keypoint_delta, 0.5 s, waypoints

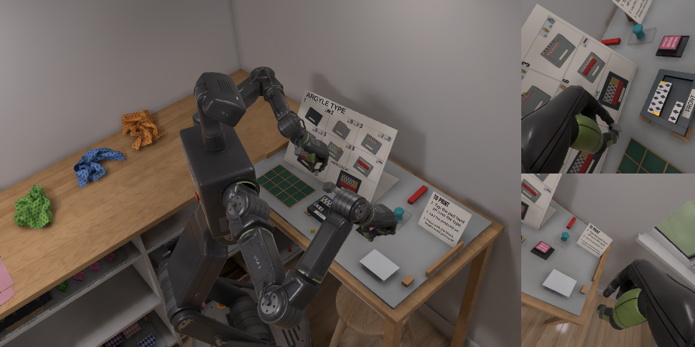R 190 1122 941, 0 100 -1, 83 1 56, 5, tips 15 32 124, 15 61 125, 6 43 74, -10 41 66, -21 39 59. L 64 1297 1411, -10 99 3, -99 -10 -9, 2, tips 15 -34 124, 16 -57 125, 7 -45 64, -10 -41 58, -22 -41 52. Base. Camera 1438, -7 67 73, 99 11 0

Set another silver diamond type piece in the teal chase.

R500500499496500498504500503t500501500i500501500m500500500r500500499l500500500 L515538393511502506497498520t501494499i501507498m500500500r500501501l500500500 B500500500
